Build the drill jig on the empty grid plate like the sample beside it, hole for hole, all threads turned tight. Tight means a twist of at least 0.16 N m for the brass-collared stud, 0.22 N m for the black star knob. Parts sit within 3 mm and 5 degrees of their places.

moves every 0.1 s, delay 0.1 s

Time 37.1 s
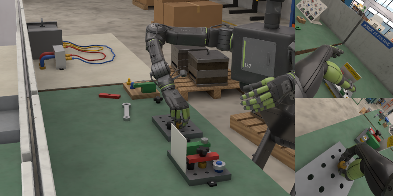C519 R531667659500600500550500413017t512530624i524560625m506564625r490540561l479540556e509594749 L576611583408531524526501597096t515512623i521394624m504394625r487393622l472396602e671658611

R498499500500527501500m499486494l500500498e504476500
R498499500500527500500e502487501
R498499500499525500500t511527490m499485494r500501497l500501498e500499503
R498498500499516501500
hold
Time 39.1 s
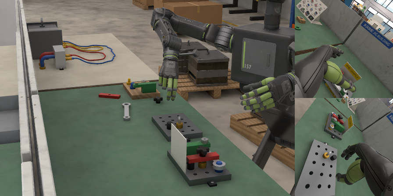C519 R519642678484597483495482402051t514514624i524579625m506579625r490540565l478540558e518587785 L576611583408531524526501597096t515512623i521394624m504394625r487393622l472396602e671658611

R473491548495508509500l501500501
R473493549498508507500
R474494549500509506500
R476496550502509504500
R478497551503509502500
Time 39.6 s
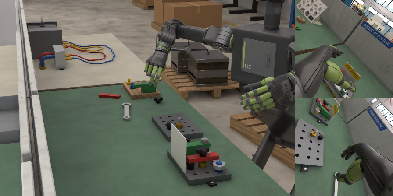C519 R505639701470594482484476404050t515514624i524579625m506579625r490540566l479540559e531603806 L576611583408531524526501597096t515512623i521394624m504394625r487393622l472396602e671658611

R480498552503509501500
R483499553503509501500
R486500554504509500500
R489502554504508500500
R490503554504508499500e531521509
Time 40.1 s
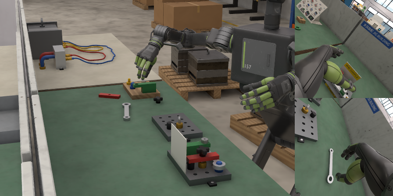C519 R493639733466594493467481407050t515515624i524579625m506579625r490540566l479540559e553620821 L576611583408531524526501597096t515512623i521394624m504394625r487393622l472396602e671658611

R491503554504508496500e526519506
R491504555503508494500e521513504
R491506554503508492500e517507504
R490507554502507490500e512504503
R489508554501506489500e506500502
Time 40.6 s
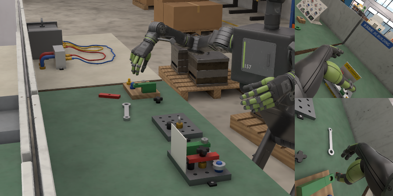C519 R487642763477597501453490412050t515515624i524579625m506579625r490540566l479540559e563627823 L576611583408531524526501597096t515512623i521394624m504394625r487393622l472396602e671658611

R487510554500506489500e501497501
R485511553499505489500e496495500
R484513552498504489500e491494499
R485516549498503491500e489493499
R485517545499502494500e488494498
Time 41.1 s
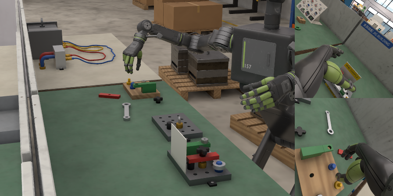C519 R479650791497600500445498416050t515515624i524579625m506579625r490540566l479540559e561625823 L576611583408531524526501597096t515512623i521394624m504394625r487393622l472396602e671658611

R488515535500501497500
R492511524
R496505512
hold
hold
